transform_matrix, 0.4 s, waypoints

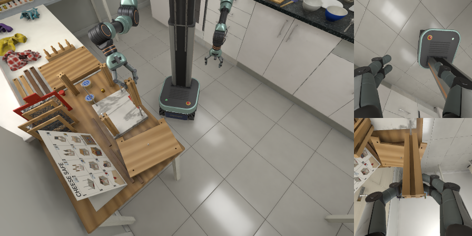R 696 -108 1114, 39 50 -77, -78 63 1, 29, tips 0 -23 145, 12 23 147, -12 23 146. L 114 290 778, 1 -1 -100, 0 -100 1, 90, tips 0 54 145, 12 -53 147, -12 -53 147. Base. Camera 1201 235 1734, -50 -12 -86, -19 98 -2
right matrix: -0.489 -0.779 0.392 0.696 -0.601 0.627 0.496 -0.108 -0.632 0.007 -0.775 1.114; gripper: 0.029; thumb: 0.000 -0.023 0.145; index: 0.012 0.023 0.147; middle: -0.012 0.023 0.146
left matrix: 1.000 0.000 0.006 0.114 0.000 -1.000 -0.005 0.290 0.006 0.005 -1.000 0.778; gripper: 0.090; thumb: 0.000 0.054 0.145; index: 0.012 -0.053 0.147; middle: -0.012 -0.053 0.147
base: 0.000 0.000 0.000

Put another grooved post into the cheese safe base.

right matrix: -0.484 -0.782 0.393 0.696 -0.604 0.624 0.496 -0.107 -0.633 0.003 -0.774 1.042; gripper: 0.015; thumb: 0.000 0.000 0.135; index: 0.012 0.002 0.139; middle: -0.012 0.003 0.139
left thumb: 0.000 0.054 0.146
